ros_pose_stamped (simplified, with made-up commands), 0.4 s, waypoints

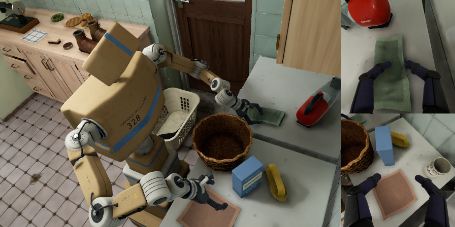R 529 -191 212, 40 47 -79, 77 -64 0, 78, tips 0 -48 146, 0 47 147. L 534 346 33, 69 26 -68, 1 -94 -35, 32, tips 0 25 146, 0 -23 146. Camera 727 -561 1139, -43 52 -74, 87 46 -18
right_pose: {position: {x: 0.5293, y: -0.1906, z: 0.2123}, orientation: {x: -0.857, y: -0.399, z: -0.295, w: 0.139}}
right_gripper: {position: 0.0783}
right_thumb: {thumb_x: 0.0000, thumb_y: -0.0476, thumb_z: 0.1459}
right_index: {index_x: 0.0000, index_y: 0.0473, index_z: 0.1468}
left_pose: {position: {x: 0.5345, y: 0.3461, z: 0.0329}, orientation: {x: -0.914, y: 0.060, z: -0.365, w: 0.166}}
left_gripper: {position: 0.0319}
left_thumb: {thumb_x: 0.0000, thumb_y: 0.0251, thumb_z: 0.1458}
left_index: {index_x: 0.0000, index_y: -0.0235, index_z: 0.1463}

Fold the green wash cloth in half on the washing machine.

right_pose: {position: {x: 0.5292, y: -0.1899, z: 0.2125}, orientation: {x: -0.857, y: -0.400, z: -0.293, w: 0.139}}
right_gripper: {position: 0.0786}
right_thumb: {thumb_x: 0.0000, thumb_y: -0.0485, thumb_z: 0.1459}
right_index: {index_x: 0.0000, index_y: 0.0471, index_z: 0.1469}
left_pose: {position: {x: 0.5353, y: 0.3456, z: 0.0432}, orientation: {x: -0.914, y: 0.059, z: -0.365, w: 0.166}}
left_gripper: {position: 0.0301}
left_thumb: {thumb_x: 0.0000, thumb_y: 0.0236, thumb_z: 0.1459}
left_index: {index_x: 0.0000, index_y: -0.0231, index_z: 0.1461}
